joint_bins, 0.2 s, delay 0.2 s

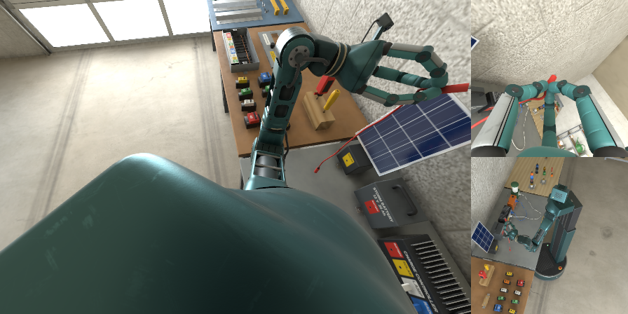R joints -29 44 120 -78 -99 76, 479 -54 504, 6 -99 15, -87 2 49, 2, tips 0 -11 152, 6 3 150, -8 5 152. Torso joints 646. Base. Head 41 64. Camera 77 41 720, 33 29 -90, 66 -75 0

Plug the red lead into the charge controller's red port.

130 108 133 122 126 144 0 128 128 128 128 128 128 128 128 128 128 128 128 128 128 128
